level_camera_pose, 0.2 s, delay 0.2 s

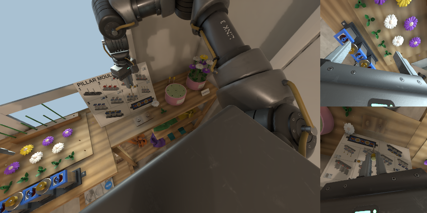R -155 375 412, 0 100 0, -52 0 -85, 12. L -605 446 41, 0 100 0, 24 0 97, 110. Base. Head -34 54. Camera 648, 0 81 59, 100 0 0
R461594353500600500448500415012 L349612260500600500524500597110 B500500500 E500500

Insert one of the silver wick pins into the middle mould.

R461594353500600500448500415000 L349611260 B500500543
